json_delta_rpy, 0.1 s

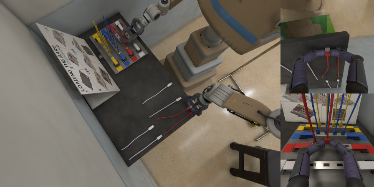R 493 -213 47, 91 15 -39, 17 -99 1, 8, tips 0 -12 145, 0 12 146. L 312 317 0, 22 2 -97, -9 100 0, 9, tips 0 13 128, 0 -12 130. Base. Camera 629 321 860, -11 -22 -97, -91 42 0

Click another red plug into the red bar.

{"right": {"position": {"x": 0.1, "y": -0.2, "z": 0.7}, "grip": 0.08, "thumb": {"thumb_x": 0.0, "thumb_y": -1.4, "thumb_z": 0.2}, "index": {"index_x": 0.0, "index_y": 1.2, "index_z": 0.2}}, "left": {"grip": 0.00}}
